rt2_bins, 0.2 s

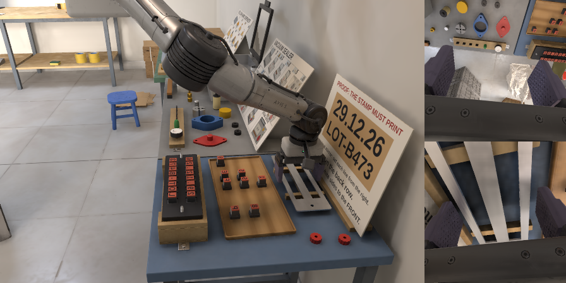R 526 -383 32, -1 0 -100, -100 -6 1, 94. L 444 -62 482, 0 0 -100, 0 -100 0, 94. Base. Camera 274 -1141 546, 3 88 -48, 100 -3 0

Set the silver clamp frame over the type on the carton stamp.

0 128 128 123 128 128 128 0 128 128 128 128 128 128 0 128 128 128
